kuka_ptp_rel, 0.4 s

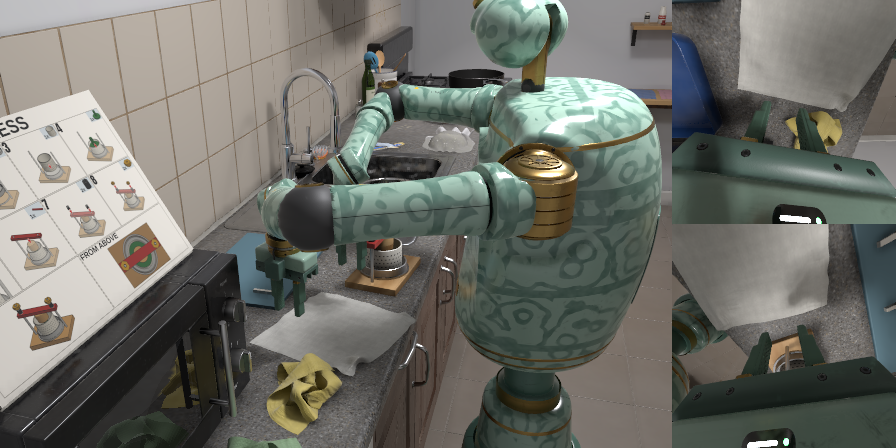R joints 94 32 -107 115 109 -89 42, 377 -112 101, 0 0 -100, 93 -37 0, 37. L joints 95 24 -107 95 115 -87 -15, 459 96 102, 1 0 -100, -93 36 0, 37. Torso joints 429. Base. Camera 128 1126 726, 20 -90 -39, -98 -21 -4

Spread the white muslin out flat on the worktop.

R: PTP_REL {A1 -0.88, A2 -1.58, A3 0.56, A4 -7.57, A5 2.43, A6 -1.37, A7 -7.05}
L: PTP_REL {A1 -1.78, A2 -3.20, A3 1.21, A4 -8.73, A5 1.16, A6 -0.94, A7 -5.27}
